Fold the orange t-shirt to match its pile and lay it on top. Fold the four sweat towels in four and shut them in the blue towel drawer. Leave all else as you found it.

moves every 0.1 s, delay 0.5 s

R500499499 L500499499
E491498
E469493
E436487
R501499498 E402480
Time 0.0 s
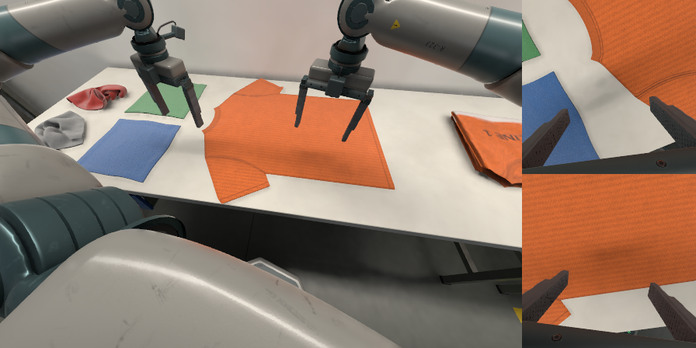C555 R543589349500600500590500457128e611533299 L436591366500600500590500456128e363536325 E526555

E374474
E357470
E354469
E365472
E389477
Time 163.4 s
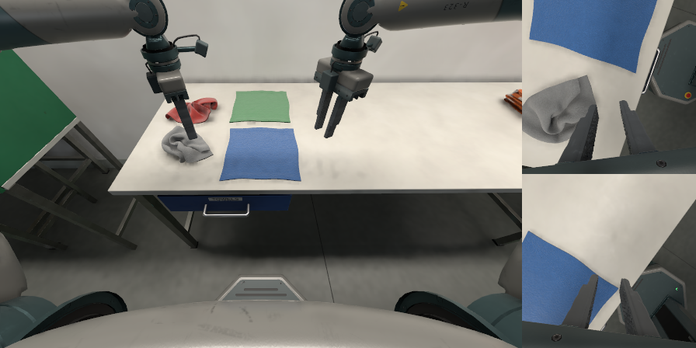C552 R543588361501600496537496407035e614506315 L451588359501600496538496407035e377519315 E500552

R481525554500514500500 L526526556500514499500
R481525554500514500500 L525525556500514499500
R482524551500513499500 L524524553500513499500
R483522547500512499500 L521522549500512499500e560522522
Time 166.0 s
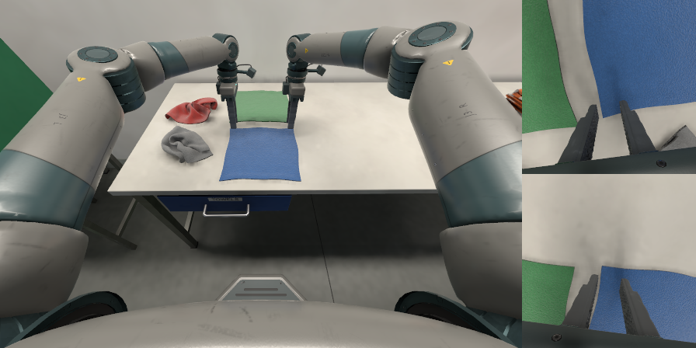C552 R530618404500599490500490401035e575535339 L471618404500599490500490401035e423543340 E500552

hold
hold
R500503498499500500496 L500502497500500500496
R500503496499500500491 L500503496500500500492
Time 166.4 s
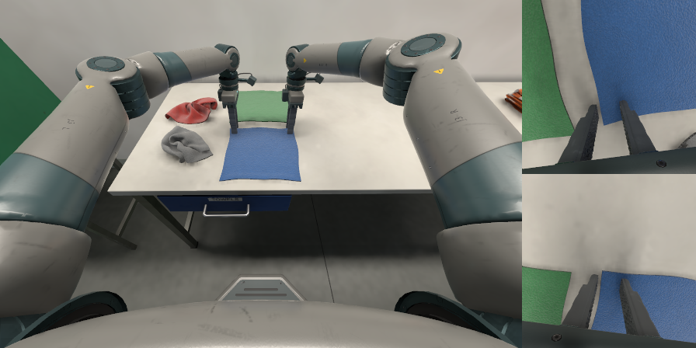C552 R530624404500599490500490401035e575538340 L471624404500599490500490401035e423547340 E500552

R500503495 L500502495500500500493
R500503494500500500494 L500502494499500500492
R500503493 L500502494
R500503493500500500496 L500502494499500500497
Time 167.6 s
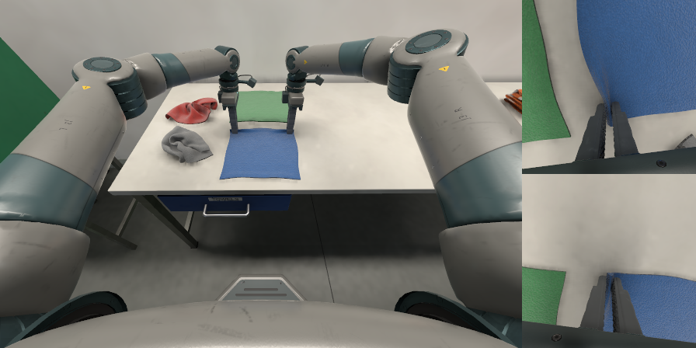C552 R530624402500599490500490401010e576536340 L471624402500599490500490401011e421546340 E500552

R501503497499500499490 L500503497500500500490
hold
hold
R500503498500500500500
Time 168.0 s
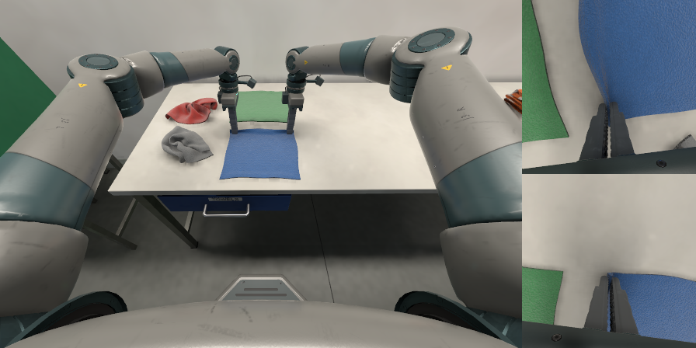C552 R530624401500600490500490400005e577535340 L471624401500599490500490401005e420545340 E500552

hold
hold
R500498496502500500500 L500498497501500500500
R500492494503500500500 L500492495503500500500
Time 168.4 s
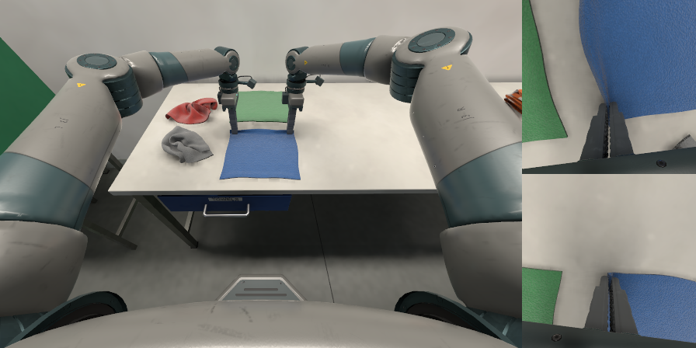C552 R530624401500599489500489401004e577536340 L471624401500600490500490400004e420545340 E500552

R500484491506499500500 L500484491505500500500
R500476488508500500500 L500476487508500500500
R500471483510500500500 L499471483510500500500
R500469478510500500500 L499469479511500500500
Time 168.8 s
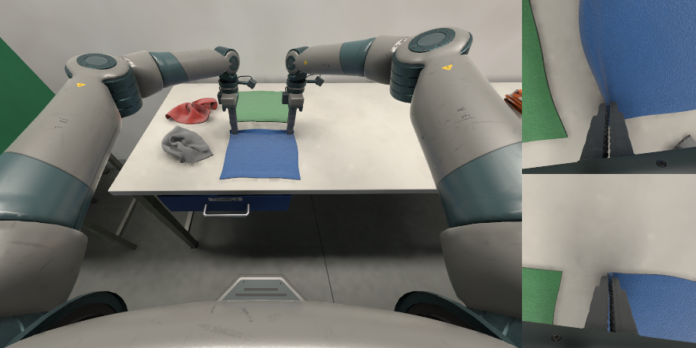C552 R530624401500599490500490401004e577535339 L471624401500600490500490400004e420545340 E500552

R499471475511500500500 L499471475511500500500
R499473472511500500500 L499472472510499500500
R499476469511500501500 L499475470510500500500
R499478466510499501500 L499478467510500500500e474478485
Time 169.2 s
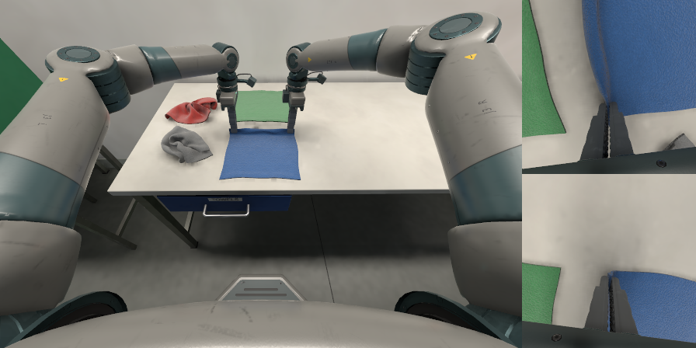C552 R530618398500600497500497400004e584528336 L471618398500600497500497400004e413539337 E500552

R499482464510500500500e518472481 L499482465511500499500
R499485463510500500500e514473482 L499485464511500499500
R498489463511500500500e512474483 L499489463510500500500
R498492462511500500500e511478484 L499492462510500500500
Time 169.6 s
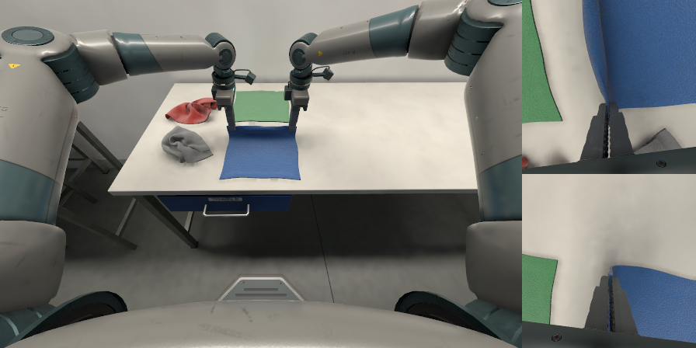C552 R530610390500600510500510400004e592517331 L471610390499600509500509400004e403532333 E500552

R499497462511500500500e509483487 L499497462510500500500
R499500461510500500500e506485489 L499500462511500500500
R498504462510500500500e503488492 L499504462511500500500
R498507462511500500500e500492495 L499507463511500500500
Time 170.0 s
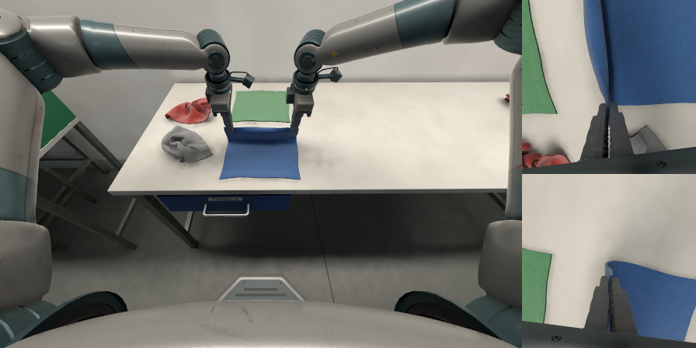C552 R529605379500598521500521402004e598507325 L470605380500598521500521402004e395525328 E500552

R498511464511500500500e498498500 L499511464511500500500
R499515466512500500500e495504505 L499515466511500500500
R499520468512500500500e492511511 L499520468511500500500
R499523471512500500500e489517515 L499523471512500500500
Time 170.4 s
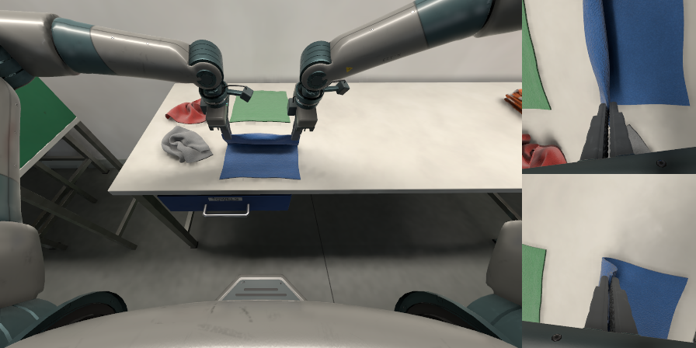C552 R529604368500595532500532405004e600502320 L470604368500595532500532405004e390523325 E500552

R499524475511499500500 L500525476512500500500
R499524479511499500500e491534521 L500525480511500500500
R499522484509500500500e495539521 L500522485509500500500
R499518488508500500500e497539519 L500518488507500500500
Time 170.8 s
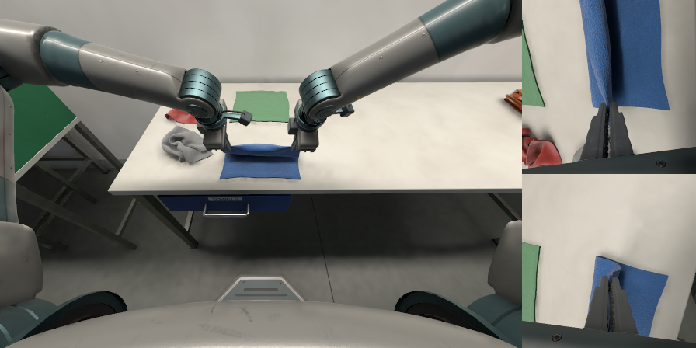C552 R529610356500589545500545411004e599502321 L470610357500589545501545411004e389524325 E500552

R499511493 L500511492505500500500
R499505496504500500500
hold
L500500499
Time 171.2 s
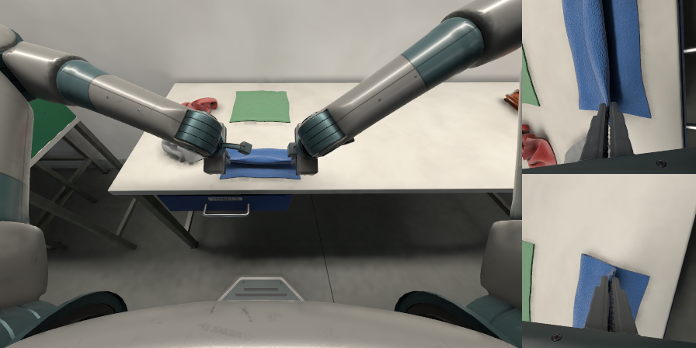C552 R529616350500585553501553415004e596510327 L470616351500584554501554416004e391531328 E500552

hold
hold
hold
R500499499500500501514 L500499499500500500514
